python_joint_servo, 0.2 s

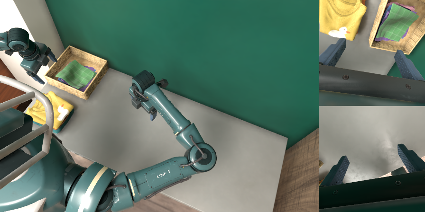R joints 88 48 -78 112 -89 98 87, 431 -187 995, 6 3 -100, -40 -91 -5, 98. L joints 111 61 -98 119 98 -86 -31, 416 237 1025, 15 -7 -99, 99 5 15, 98. Torso joints 371. Base. Camera -15 -396 1911, 46 15 -88, 39 -92 5
right.servo_j([1.545, 0.842, -1.356, 1.950, -1.551, 1.707, 1.521])
right.gripper.move(0.098)
left.servo_j([1.934, 1.072, -1.712, 2.071, 1.715, -1.505, -0.532])
left.gripper.move(0.098)
torso.move(0.371)
base.move(0.000, 0.000, 0.000)

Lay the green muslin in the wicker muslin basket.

right.servo_j([1.546, 0.838, -1.357, 1.945, -1.548, 1.713, 1.523])
right.gripper.move(0.100)
left.servo_j([1.932, 1.071, -1.711, 2.069, 1.720, -1.503, -0.534])
left.gripper.move(0.100)
